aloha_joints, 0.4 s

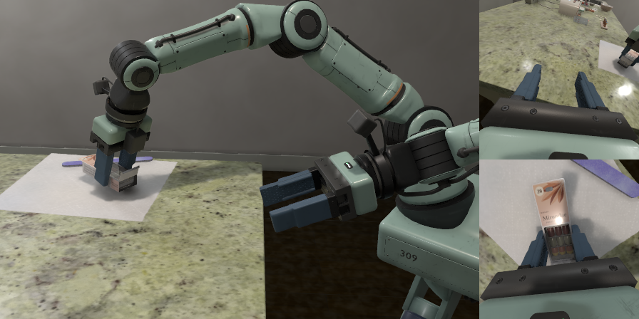R joints 34 28 12 62 -40 68 -109, 400 -552 32, 2 -34 -94, -100 -5 0, 42. L joints -7 33 40 118 23 -38 123, 414 -171 107, 73 -62 -29, -65 -76 0, 60. Torso joints 283. Camera 907 182 429, -70 -60 -39, -65 76 2
[-0.116, 0.580, 0.690, 2.057, 0.400, -0.657, 2.141, 0.63, 0.587, 0.484, 0.216, 1.089, -0.704, 1.179, -1.903, 0.45, 0.283]

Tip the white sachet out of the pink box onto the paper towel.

[-0.116, 0.580, 0.690, 2.058, 0.400, -0.658, 2.141, 0.63, 0.537, 0.448, 0.171, 1.213, -0.816, 1.091, -1.778, 0.40, 0.283]
